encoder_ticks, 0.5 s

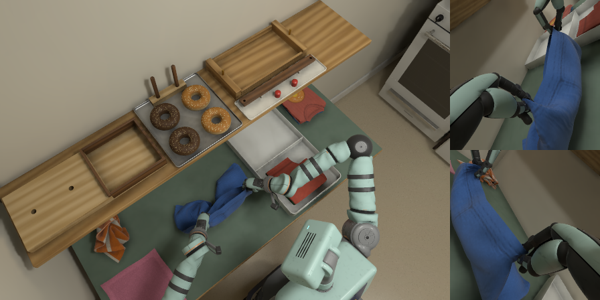R joints 127 67 -105 129 61 -52 99, 516 -58 151, 23 13 -96, 83 50 26, 0, tips 12 43 100, 19 48 106, 4 32 99. L joints 65 78 -35 127 90 -62 42, 516 154 152, 20 -17 -96, -70 66 -26, 0, tips 10 -48 101, 20 -49 106, 4 -30 100. Torso joints 145. Base. Camera 187 306 1473, 36 -27 -89, -62 -79 -1
3498,2814,855,3520,2739,1455,3172,0,12,43,100,19,48,106,4,32,99,2785,2935,1650,3494,3070,1344,2526,0,10,-48,101,20,-49,106,4,-30,100,145,0,0,2048

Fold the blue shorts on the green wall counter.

3498,2775,805,3565,2791,1462,3141,0,18,67,84,15,21,91,4,32,99,2784,2940,1586,3559,3108,1268,2545,0,18,-75,82,16,-24,92,5,-27,98,144,0,0,2048
